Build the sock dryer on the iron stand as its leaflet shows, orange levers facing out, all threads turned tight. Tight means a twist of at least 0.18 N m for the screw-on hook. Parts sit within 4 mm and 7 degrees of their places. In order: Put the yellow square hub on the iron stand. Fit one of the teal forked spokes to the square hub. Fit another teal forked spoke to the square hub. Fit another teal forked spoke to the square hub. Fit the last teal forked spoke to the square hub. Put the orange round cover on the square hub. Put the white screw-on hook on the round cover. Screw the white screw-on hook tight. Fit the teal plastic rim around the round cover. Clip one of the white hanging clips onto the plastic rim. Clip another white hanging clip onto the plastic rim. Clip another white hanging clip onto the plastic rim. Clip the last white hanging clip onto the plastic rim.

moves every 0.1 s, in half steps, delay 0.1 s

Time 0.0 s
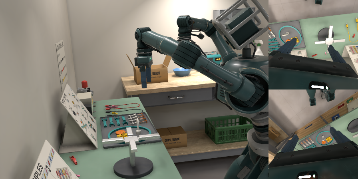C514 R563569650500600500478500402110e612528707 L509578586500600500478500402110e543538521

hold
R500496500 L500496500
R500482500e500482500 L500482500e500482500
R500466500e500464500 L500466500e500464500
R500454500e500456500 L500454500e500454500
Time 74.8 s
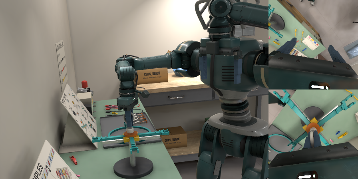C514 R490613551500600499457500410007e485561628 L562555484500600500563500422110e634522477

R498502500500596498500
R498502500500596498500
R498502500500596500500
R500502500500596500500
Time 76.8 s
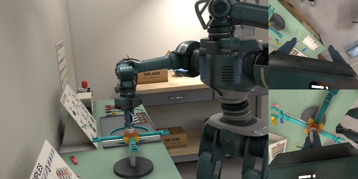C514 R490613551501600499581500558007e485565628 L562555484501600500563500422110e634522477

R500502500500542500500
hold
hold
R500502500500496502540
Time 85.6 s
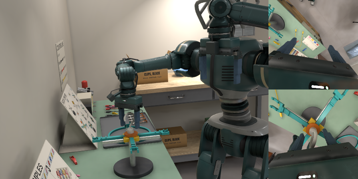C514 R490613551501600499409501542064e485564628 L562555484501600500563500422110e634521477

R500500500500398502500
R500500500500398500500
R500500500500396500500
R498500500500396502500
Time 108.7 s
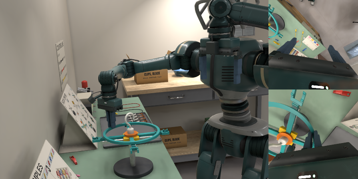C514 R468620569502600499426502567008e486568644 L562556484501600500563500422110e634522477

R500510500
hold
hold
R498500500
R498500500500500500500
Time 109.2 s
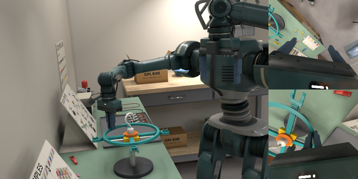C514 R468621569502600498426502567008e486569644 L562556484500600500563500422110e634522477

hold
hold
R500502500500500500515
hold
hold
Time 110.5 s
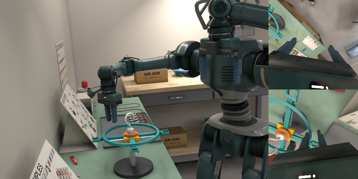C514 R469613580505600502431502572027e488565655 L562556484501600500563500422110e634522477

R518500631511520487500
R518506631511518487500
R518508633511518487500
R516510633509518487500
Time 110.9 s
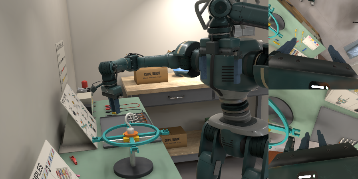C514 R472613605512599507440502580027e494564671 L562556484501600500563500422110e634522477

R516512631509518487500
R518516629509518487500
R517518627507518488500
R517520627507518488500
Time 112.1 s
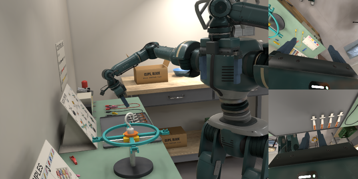C514 R481632686544589510477501597027e524553702 L562555484500600500563500422110e634522477

R505578546
R501560520
R500534504
R500512500
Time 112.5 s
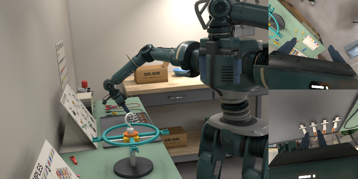C514 R483649698549587508484500599027e518557698 L562556484501600500563500422110e634522477

R500502500500500500500
hold
hold
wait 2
R494516500500502500500
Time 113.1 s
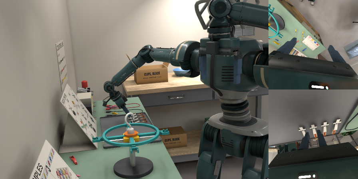C514 R483649698549587508484500599027e517557697 L562556484501600500563500422110e634522477

R490532503500504500500
R492536502500504500500
R498530500
R500522500
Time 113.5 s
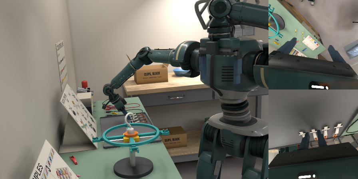C514 R481655698550587507486500599027e514560695 L562556484501600500563500422110e634522477

R500518500
hold
R500504500
hold
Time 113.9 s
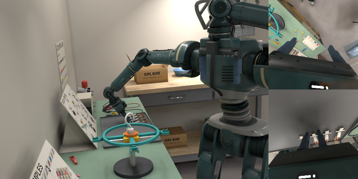C514 R481659698549587507486500599027e512561693 L562556484501600500563500422110e634522477

hold
R500502500
R500504500
R500504500
hold
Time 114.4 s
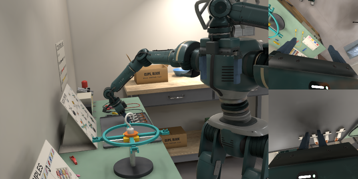C514 R481659698549587507486500599027e512561693 L562556484501600500563500422110e634522477

hold
R504500500
R508498500500500500473
R508498502
hold
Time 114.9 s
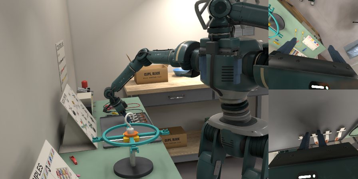C514 R483659698549587507486500599017e513561694 L562556484501600500563500422110e634522477

R500500500
hold
hold
R500498500
R500482500
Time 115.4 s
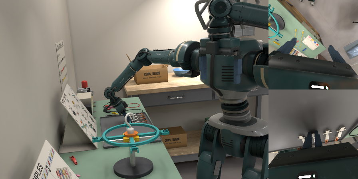C514 R483659698549587507486500599011e513561694 L562556484501600500563500422110e634522477

R502462498
R507438490
R512420473
R523414449e548474531
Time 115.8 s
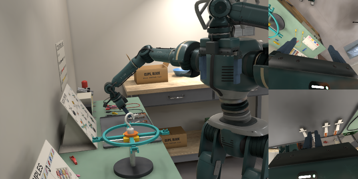C514 R484649696549587507486500599011e517557697 L562556484501600500563500422110e634522477

R536420424e548480527
R545434405e537488520
R548446397500500498500
R548456393
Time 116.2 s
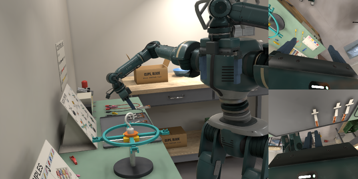C514 R491633679549587507486500599011e527552703 L562556484501600500563500422110e634522477

R550462391500500498500
R550468389
R550472387
R550476387
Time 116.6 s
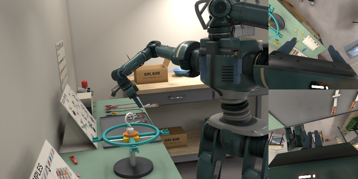C514 R503624653549587508485499599011e526552702 L562555484501600500563500422110e634522477

R551478385
R551480383
R549482383498500500500
R549486383
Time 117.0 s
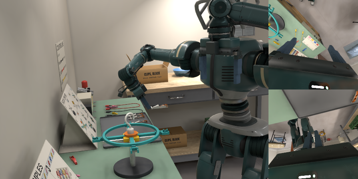C514 R513619632549587508485499599011e517556697 L562555484501600500563500422110e634522477

R549488385
R547488385498502500500e425534412
R545488383498502506500e426526398
R541492381495502522500e431520384
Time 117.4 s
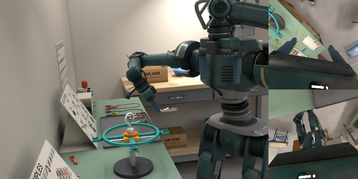C514 R524616607548587507486500599011e501564682 L562555484501600500563500422110e634522477

R537496382492500539500e438514365
R531498382489500555500e447504341
R525498384488502567500e459490318
R518498395488504575500
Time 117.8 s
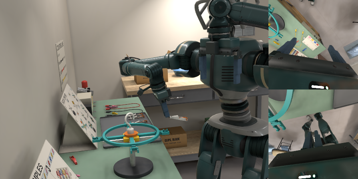C514 R532616582518598503486499599011e487567653 L562556484501600500563500422110e634522477

R512494403489502579500
R507492411487502581500e538446299
R503490422487502583500e569438310
R495492440488502573500e577450351
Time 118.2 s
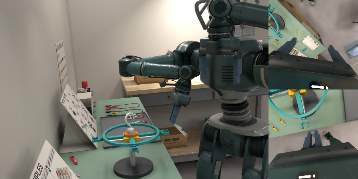C514 R534614560452588494488500599011e493556599 L562556484501600500563500422110e634522477

R486498463493500554500e561456406
R483500481496500530500e537464454
R490500495497500512500
hold
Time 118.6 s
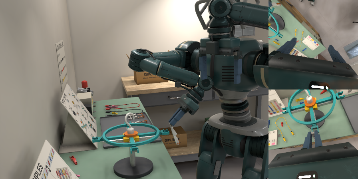C514 R531614555431571491488501599011e502549586 L562556484501600500563500422110e634522477

hold
hold
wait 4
R500502500
hold
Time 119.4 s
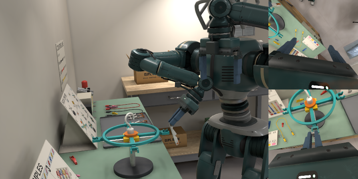C514 R531614555430571491488501599011e502549586 L562556484501600500563500422110e634522477

R502502500
hold
hold
hold
R488506505502500500500e496484506
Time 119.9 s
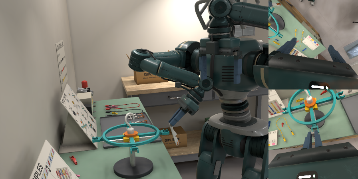C514 R532615555430571491488501599011e503549586 L562556484501600500563500422110e634522477

R476512507504500500500e495468512
R476510503e495468512
R482508499e500476506
R490508499e500482502
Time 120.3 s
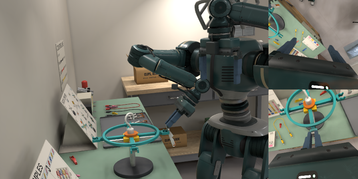C514 R527617556431572492488499599011e502545587 L562556484501600500563500422110e634522477

R496510500e504488498
R500508500e504494496
R500508500
R502506500500500498500
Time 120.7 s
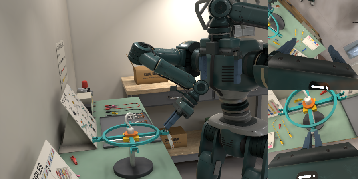C514 R526618556430571492488500599011e503542587 L562555484501600500563500422110e634522477

hold
R502504500
hold
R500500500500500500500
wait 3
R500500500500500500512
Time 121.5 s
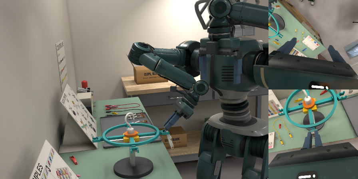C514 R526618556430571492488500599011e503542587 L562556484501600500563500422110e634522477

hold
hold
hold
R502500500
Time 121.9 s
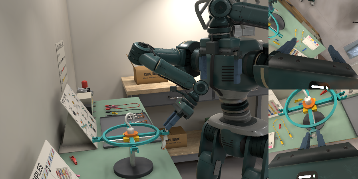C514 R526618556430571492488500599023e503542587 L562556484501600500563500422110e634522477

R510488501
R518472503500500498511e514474495
R484470503502500496500e492460527
R434478504502500494500
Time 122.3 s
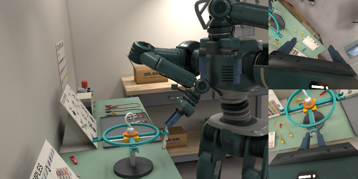C514 R528615556431572492488500599032e503538589 L562556484501600500563500422110e634522477

R399488522501500488500
R390496542501500484500
R396498564501498480500e449490663
R406502578503498478500e466496674
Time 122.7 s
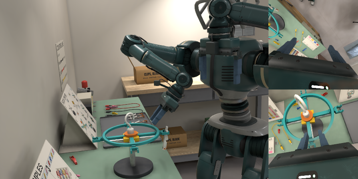C514 R509613561437577493488500599034e493535609 L562556484501600500563500422110e634522477

R415504589503500478500e484510677
R421506595503500476500e502532678
R428508600503500476500e518558677
R432512606505500476500e536576666
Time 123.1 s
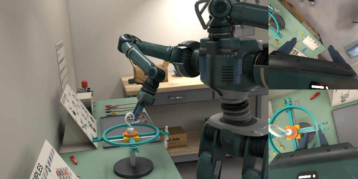C514 R490613579451587494487500599034e489537647 L562555484500600500563500422110e634522477

R438514612505500476500
R444516613505500478500
R451518615505500478500
R457520617505500476500
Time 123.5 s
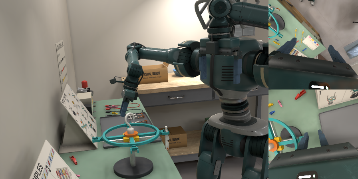C514 R475616605470595496487500599034e503554685 L562556484500600500563500422110e634522477

R461520618504500474500
R467522618505500476500
R473528620505498476500e550538537
R479530621505498476500
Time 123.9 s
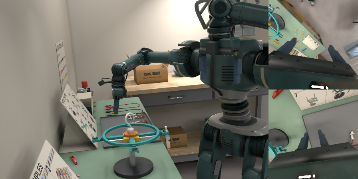C514 R466621631488599498487500599034e516563696 L562556484501600500563500422110e634522477

R487534621503500476500
R497538622504500474500
R509542620505500476500
R519548615505498476500e525514513
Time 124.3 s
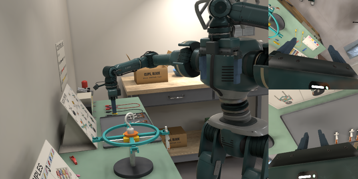C514 R464628657507600501487500599034e524567701 L562555484500600500563500422110e634522477

R534556606505498478500e531516514
R550562595503500480500e535514516
R565566578503500484500e541514518
R574564560503500490500e549516519
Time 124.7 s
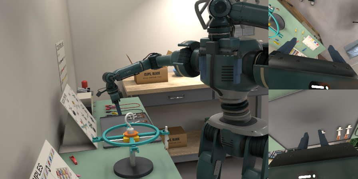C514 R471639677521598502487500599034e529570703 L562556484500600500563500422110e634522477

R562554536e543512516
R539542518e527508508
R518524505500500500500
hold
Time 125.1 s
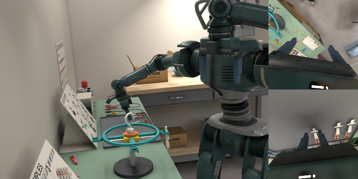C514 R484652687526596504487500599034e538572707 L562555484500600500563500422110e634522477

hold
R500500500
hold
hold
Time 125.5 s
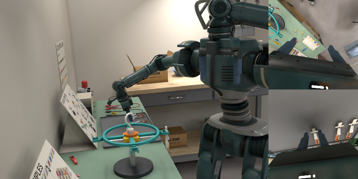C514 R484652687526597504487500599034e538572707 L562556484501600500563500422110e634522477

hold
hold
hold
hold
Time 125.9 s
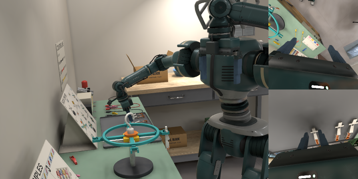C514 R484652687526596504487500599034e538572707 L562556484501600500563500422110e634522477

R500514502500498500500
R500530502500496500500
R500532502
R500526502
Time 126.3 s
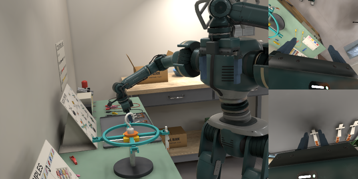C514 R484655687526596504485500599034e537572706 L562556484501600500563500422110e634522477

R500520500e486490497
R500516500e486486497
R500516500
hold
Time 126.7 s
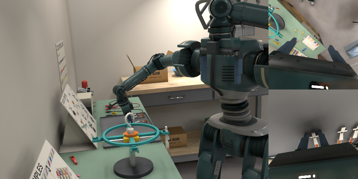C514 R484658687526597505485499599034e534570705 L562555484500600500563500422110e634522477

hold
hold
R496508500498502500500
R492500500496502500466e492492498
hold
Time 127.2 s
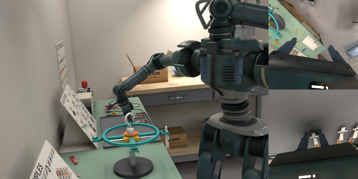C514 R484658687526596504485500599034e534570705 L562556484500600500563500422110e634522477

R496500500
hold
hold
hold
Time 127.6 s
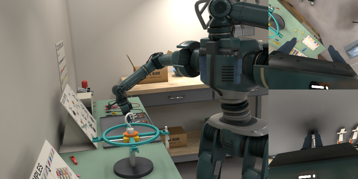C514 R483658687526597503486501599011e533569705 L562555484501600500563500422110e634522477

R500496500
R500480500
R500458498500498502500
R499432490500492508500e539504514
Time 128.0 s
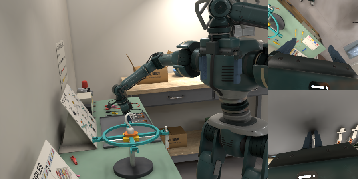C514 R483655687526597503486501599011e535569706 L562555484501600500563500422110e634522477

R497412476497482518500e553506517
R491406446490466535500e569508518
R487410415485450549500e571514514
R486424389475442556500e567522508
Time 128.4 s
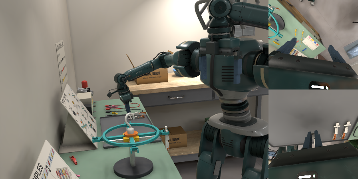C514 R482637678506600501467501594011e549571710 L562555484501600500563500422110e634522477

R489438372467436556500e560532503
R490448360457434553500e550542497
R494456354451434549500e533550490
R499462350444434543500e515556485
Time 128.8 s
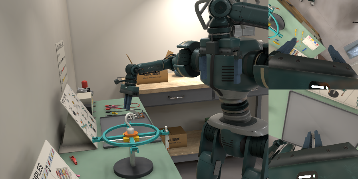C514 R480625655476594475431501573011e557576710 L562555484501600500563500422110e634522477

R503466346438434538500e493560480
R507468345434434528500e466564474
R512472357435436522500e446566465
R508480403455456513500e456548472
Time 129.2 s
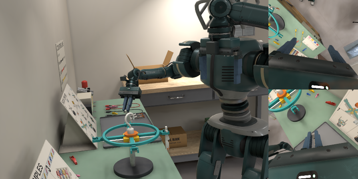C514 R481618623477565428405502532011e556588706 L562555484501600500563500422110e634522477

R505490452476478505500
R505496476488488501500
R505498482490490501500
R501498482490492501500
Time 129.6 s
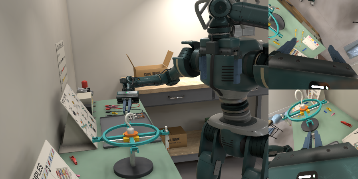C514 R482615609493545411400501509011e548596701 L562555484500600500563500422110e634522477

R503500480490492501500
R503498480490490501500
R503498482490490501500
R503498482490492501500
